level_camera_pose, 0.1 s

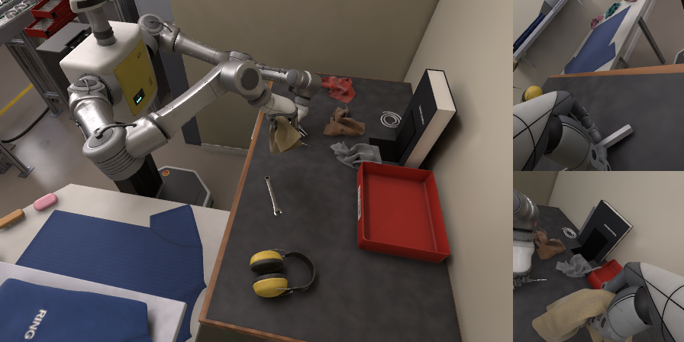R 65 618 647, 0 100 0, 99 0 15, 0, tips 19 50 132, 25 60 135, 6 58 134, -11 56 130. L 138 881 873, 13 98 -12, 67 0 74, 0, tips 18 -40 123, 19 -63 123, 7 -48 71, -11 -45 63. Base. Camera 1820, -1 78 62, 100 1 0
R516655412500600500599500515000t500500500i500500500m500500500r500500500 L534720468513598488567500574000t500500500i500500500m500500500r500500500 B500500500

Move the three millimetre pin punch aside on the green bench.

Rt501514494i497489496m500497498 L534718468513598488567500574000t500496498i501505498
